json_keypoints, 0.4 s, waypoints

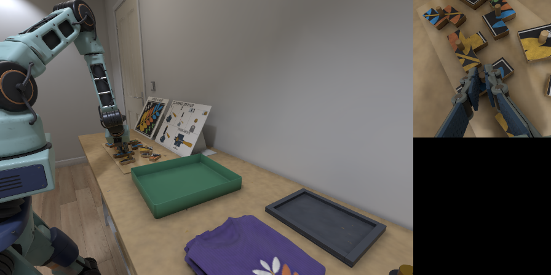R 368 420 50, 24 68 -69, 94 -33 0, 11. Base. Camera 137 -635 385, 57 78 -27, 81 -59 0
{"arm": {"points": [339.0, 337.8, 132.5, 353.8, 424.8, 49.6, 382.8, 414.5, 49.7]}, "base": [0.0, 0.0, 0.000]}

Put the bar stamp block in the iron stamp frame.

{"arm": {"points": [342.0, 331.2, 165.3, 362.0, 416.0, 82.1, 380.8, 409.2, 82.1]}, "base": [0.0, -0.1, 0.000]}
